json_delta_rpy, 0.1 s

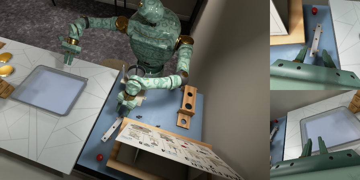R 617 -411 193, 76 2 -65, 3 -100 -1, 22. L 754 48 121, 52 -12 -84, -19 -98 3, 50. Base. Camera 1012 207 875, -49 -17 -85, -41 91 5

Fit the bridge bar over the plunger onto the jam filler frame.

{"left": {"position": {"x": 1.7, "y": -1.1, "z": -4.9}, "rotation": {"roll": 0.4, "pitch": -0.3, "yaw": -0.1}}}
